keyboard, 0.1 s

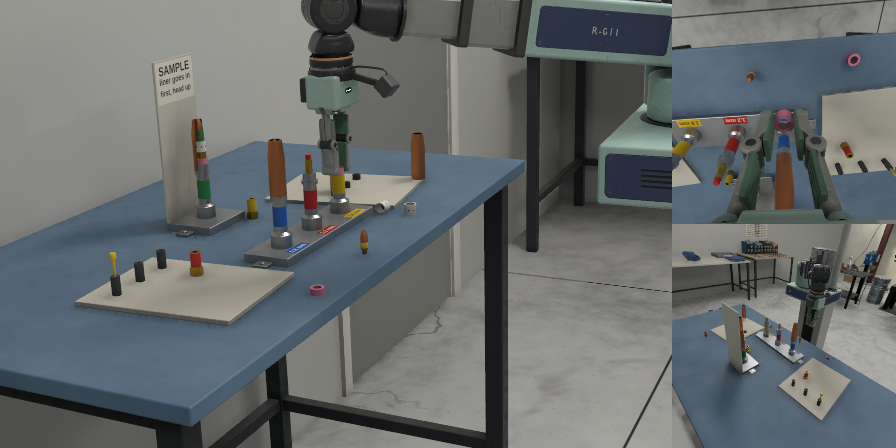R -18 388 1574, 0 100 -1, -49 -1 -87, 19. Camera 1388, -1 29 96, 100 5 0

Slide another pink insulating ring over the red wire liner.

> a6 r4 w21 x9
